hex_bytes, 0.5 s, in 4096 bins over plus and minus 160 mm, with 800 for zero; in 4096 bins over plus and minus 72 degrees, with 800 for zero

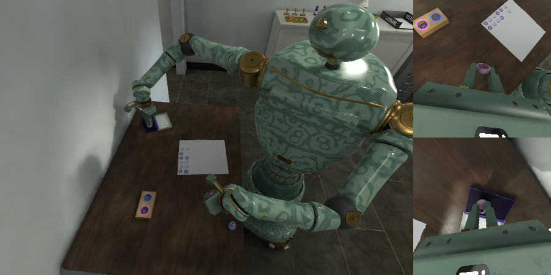R -282 778 818, 0 100 0, -78 0 62, 14. L 34 707 368, -35 78 51, 82 0 57, 26. Base. Camera 816, 2 73 68, 100 -3 0

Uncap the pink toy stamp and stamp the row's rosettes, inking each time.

80D6546407FF801856FF8800800800800800800FFF800800800
